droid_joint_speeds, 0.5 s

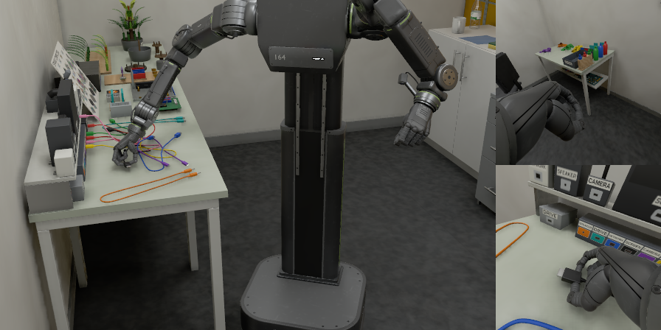R joints -61 48 20 84 32 1 75, 194 -590 9, 37 24 -90, 55 -83 0, 8, tips 14 24 91, 20 52 92, 5 38 53, -8 34 48, -18 34 43. L joints 119 -3 136 127 -63 -78 -111, 419 303 261, 4 -50 -87, -100 -9 0, 0, tips 14 -36 90, 16 -45 92, 5 -37 57, -8 -35 51, -18 -34 46. Torso joints 823. Base. Camera 1820 343 827, -87 -27 -41, -28 96 -3

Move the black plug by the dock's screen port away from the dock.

[0.06, 0.04, -0.11, -0.07, -0.02, 0.09, -0.02, 1.00, -0.001, -0.017, 0.010, -0.005, 0.015, 0.010, 0.000, 0.000, 0.000, -0.002, 0.003, -0.004, 0.000, 0.000, 0.000, 0.00, 0.00, 0.00, 0.00, 0.00, 0.00, 0.00, 1.00, 0.000, 0.000, 0.000, 0.000, 0.000, 0.000, 0.000, 0.000, 0.000, 0.000, 0.000, 0.000, 0.000, 0.000, 0.000, 0.000, 0.000, 0.000, 0.000]
